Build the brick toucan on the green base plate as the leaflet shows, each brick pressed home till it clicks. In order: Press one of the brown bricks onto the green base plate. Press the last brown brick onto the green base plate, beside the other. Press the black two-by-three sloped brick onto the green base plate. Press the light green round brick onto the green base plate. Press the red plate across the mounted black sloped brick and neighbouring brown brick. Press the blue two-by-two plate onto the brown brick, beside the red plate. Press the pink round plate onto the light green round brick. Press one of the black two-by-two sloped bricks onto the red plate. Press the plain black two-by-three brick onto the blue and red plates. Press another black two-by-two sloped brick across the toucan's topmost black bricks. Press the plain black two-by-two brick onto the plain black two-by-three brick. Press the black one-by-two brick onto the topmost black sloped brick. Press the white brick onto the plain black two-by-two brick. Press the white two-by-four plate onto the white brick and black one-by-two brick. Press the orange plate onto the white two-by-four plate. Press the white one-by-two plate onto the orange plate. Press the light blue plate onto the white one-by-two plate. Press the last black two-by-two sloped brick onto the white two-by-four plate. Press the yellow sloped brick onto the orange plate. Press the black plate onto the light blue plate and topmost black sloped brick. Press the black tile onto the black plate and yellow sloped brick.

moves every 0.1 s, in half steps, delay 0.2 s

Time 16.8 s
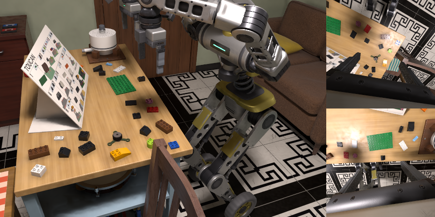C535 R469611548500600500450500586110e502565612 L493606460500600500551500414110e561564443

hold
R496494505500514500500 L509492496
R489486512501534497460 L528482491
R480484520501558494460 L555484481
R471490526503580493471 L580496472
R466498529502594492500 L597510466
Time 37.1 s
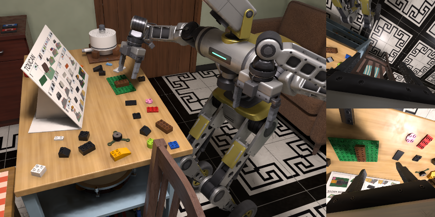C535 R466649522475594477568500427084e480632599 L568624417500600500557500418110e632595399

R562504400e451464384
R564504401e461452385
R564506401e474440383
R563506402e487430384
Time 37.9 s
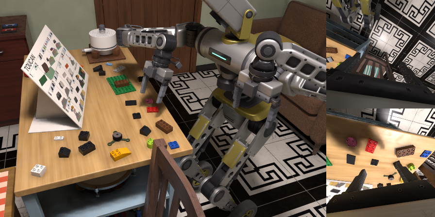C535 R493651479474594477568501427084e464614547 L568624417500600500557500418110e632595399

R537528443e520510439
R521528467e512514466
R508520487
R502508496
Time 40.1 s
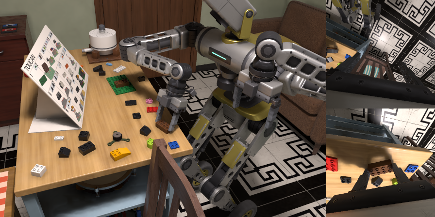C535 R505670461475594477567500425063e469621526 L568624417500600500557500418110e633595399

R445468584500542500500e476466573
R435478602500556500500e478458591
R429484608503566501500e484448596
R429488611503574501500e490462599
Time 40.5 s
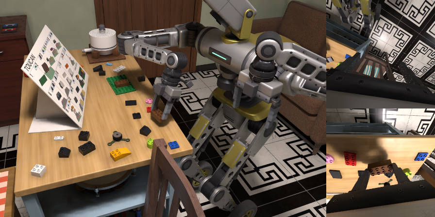C535 R498662473471594482551499414063e466615536 L568624417500600500557500418110e633595399

R430490612500580500500e499464605
R433492613500582500500e506478605
R433490613502584499500e515490600
R433492613502582499500
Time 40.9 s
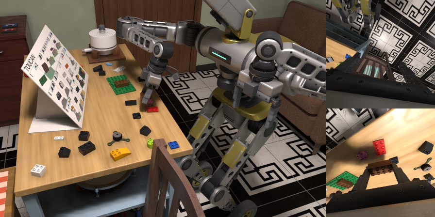C535 R481658499466594502492499400063e464606564 L568624417500600500557500418110e633595399

R434492612502580499500
R436492611501576502500
R437496608501570502500
R439504601503558501500
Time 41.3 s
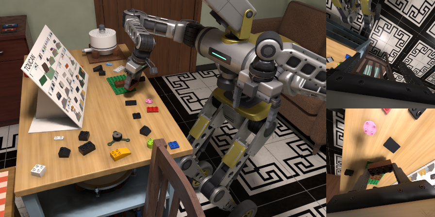C535 R468657521473594519442500418063e468607581 L568624417500600500557500418110e633595399

R447512587502544499500
R464520562500530500500
R480524535501518502500
R492516513
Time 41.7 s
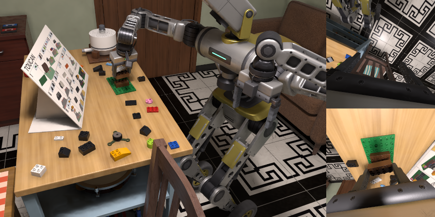C535 R455657542484594530413501452063e476610597 L568624417500600500557500418110e633595399

R497506502
hold
hold
hold
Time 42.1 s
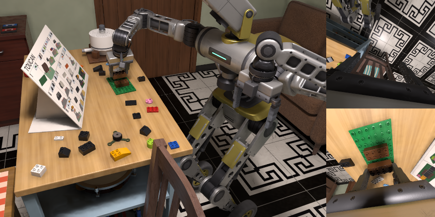C535 R453661547486594531409500459063e478612600 L568624417500600500557500418110e633595399

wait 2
R504508502483500504500
R506516506470502505500
R506522506474502505500
R502522499486500504500
R499518498
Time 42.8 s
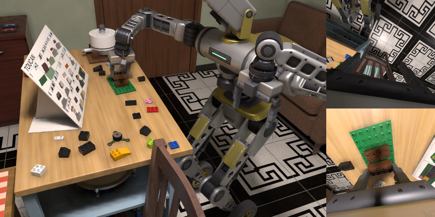C535 R454664548483597517409491460063e484613607 L568624417500600500557500418110e632595399

R500510500
R497504499
R495500496
R497500495
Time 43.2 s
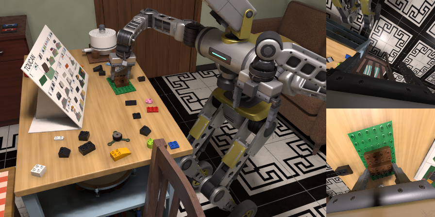C535 R454666548482597515409489460063e485613608 L568624417500600500557500418110e632595399

R501500494
R502502496506500498500
R501504497514500496500
R499506498523500495500
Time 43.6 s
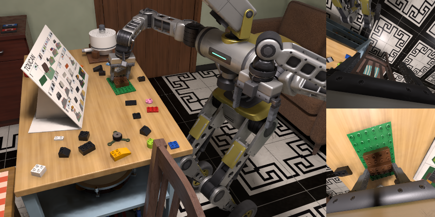C535 R453666547482597516409490460063e484613607 L568624417500600500557500418110e632595399

R499510498524500494500
R504522500515500493500e484496475
R508534502502500492500
R509536503
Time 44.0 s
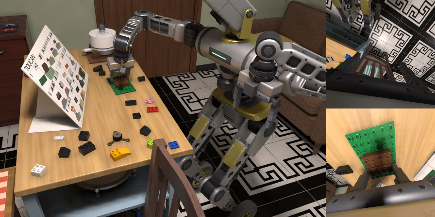C535 R453667546486594531409500459063e478613600 L568624417500600500557500418110e632595399

R508524505
R502508503501500497500
R499496503503500501500
R497494502
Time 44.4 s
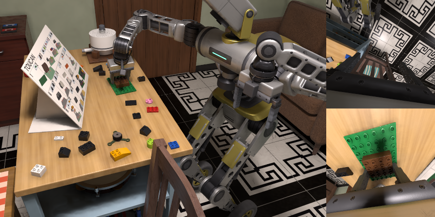C535 R453669546487595530409500459063e478613599 L568624417500600500557500418110e633595399

hold
R500498500
hold
hold
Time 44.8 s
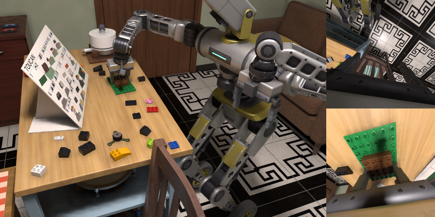C535 R453669546487594531409501459063e478613599 L568624417500600500557500418110e632595399

R500498500500500500511
hold
hold
hold
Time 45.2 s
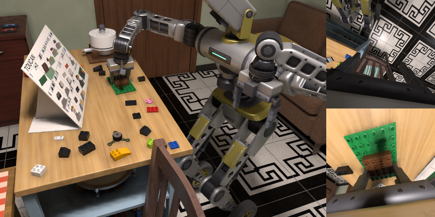C535 R453668546487594531409501459074e478613599 L568624417500600500557500418110e632595399

R500496500
R500476500
R494452506497494499478
R470448531492466495500
R443456556487436492500
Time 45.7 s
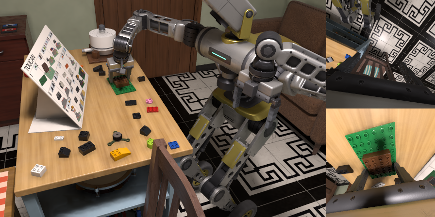C535 R453666546487594531409501459074e478612599 L568624417500600500557500418110e632595399

R435470566487420487500
R440482562487414484500
R444492560489410483500
R445496562492410484500
